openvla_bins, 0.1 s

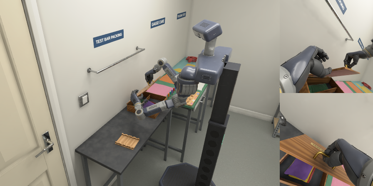R 84 -96 1766, 1 88 47, -89 -21 40, 0, tips 15 40 123, 21 49 124, 4 49 123, -12 49 122, -29 54 110. L -3 0 1621, 36 -39 85, 80 60 -6, 31, tips 15 -24 124, 21 -70 126, 4 -70 126, -13 -70 121, -28 -72 109. Base. Camera 1831, 1 -88 -48

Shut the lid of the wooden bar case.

133 133 128 130 127 131 0 128 128 128 128 128 128 128 128 128 128 128 128 128 127 128 128 130 125 117 132 121 95 128 128 128 128 128 128 128 128 128 128 128 128 128 128 128 128 128 128
